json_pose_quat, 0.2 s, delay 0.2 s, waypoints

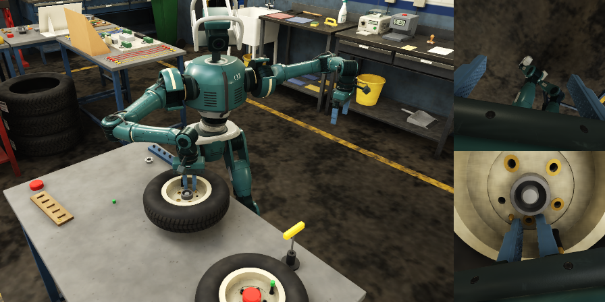R 448 -255 105, 0 0 -100, -32 -95 0, 19. L 373 428 245, 0 0 -100, 52 -85 0, 110. Base. Camera 1487 -519 922, -79 31 -53, 36 93 1
{"right": {"position": [0.448, -0.255, 0.105], "rotation": [0.001, -0.987, 0.161, -0.001], "gripper": 0.019}, "left": {"position": [0.373, 0.428, 0.245], "rotation": [0.001, -0.963, -0.271, -0.001], "gripper": 0.110}, "base": [0.000, 0.000, 0.000]}

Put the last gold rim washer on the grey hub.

{"right": {"position": [0.448, -0.255, 0.155], "rotation": [-0.003, -0.987, 0.161, 0.001]}, "left": {"position": [0.373, 0.428, 0.244], "rotation": [0.001, -0.963, -0.270, 0.001]}}
